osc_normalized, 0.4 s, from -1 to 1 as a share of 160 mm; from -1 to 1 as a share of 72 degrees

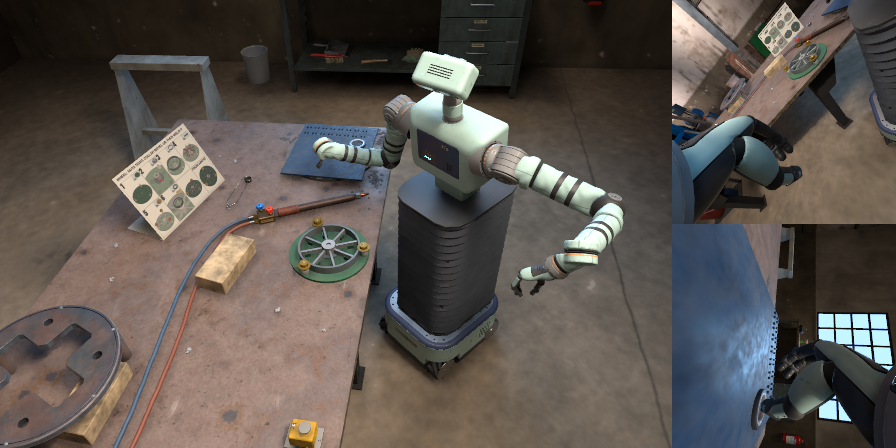R 103 -596 91, -71 -6 -70, -15 -96 23, 40, tips 12 13 105, 20 66 105, 5 65 106. L 298 518 243, 0 0 -100, -64 77 0, 19, tips 13 -24 104, 18 -56 106, 3 -55 105. Base. Camera 1231 957 1361, -43 -61 -67, -78 63 -7

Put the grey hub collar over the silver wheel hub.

[-0.634, -0.180, -0.002, -0.033, -0.295, -0.102, 0.02, 0.000, 0.000, 0.000, 0.000, 0.000, 0.000, 0.000, 0.000, 0.000, -0.002, -0.001, 0.000, 0.000, 0.000, 0.000, 0.53, 0.000, 0.000, 0.000, 0.000, 0.000, 0.000, 0.000, 0.000, 0.000, 0.000, 0.000, 0.000]
